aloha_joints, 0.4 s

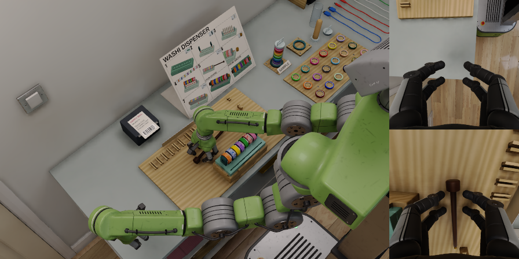R joints -36 24 35 24 28 -93 55, 526 129 29, 7 5 -100, 98 16 8, 33, tips 18 -25 147, 18 24 147, -18 25 147, -18 -24 146. L joints 53 9 58 41 129 154 67, 405 533 176, 9 -24 -97, -100 -1 -9, 35, tips 18 25 146, 18 -26 146, -18 -27 147, -18 26 146. Torso joints 777. Base. Camera -86 640 1462, 42 -33 -84, -68 -74 -5
[0.921, 0.153, 1.006, 0.719, 2.247, 2.687, 1.168, 0.28, 0.018, 0.025, 0.146, 0.018, -0.026, 0.146, -0.018, -0.027, 0.147, -0.018, 0.026, 0.146, -0.632, 0.416, 0.617, 0.416, 0.487, -1.627, 0.952, 0.26, 0.018, -0.025, 0.147, 0.018, 0.024, 0.147, -0.018, 0.025, 0.147, -0.018, -0.024, 0.146, 0.777, 0.000, 0.000, 0.000]

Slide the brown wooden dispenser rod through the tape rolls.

[0.921, 0.153, 1.005, 0.719, 2.247, 2.687, 1.169, 0.28, 0.018, 0.025, 0.146, 0.018, -0.026, 0.146, -0.018, -0.027, 0.147, -0.018, 0.026, 0.146, -0.627, 0.405, 0.626, 0.420, 0.487, -1.632, 0.950, 0.25, 0.018, -0.023, 0.147, 0.018, 0.023, 0.147, -0.018, 0.023, 0.147, -0.018, -0.023, 0.147, 0.777, 0.000, 0.000, 0.000]
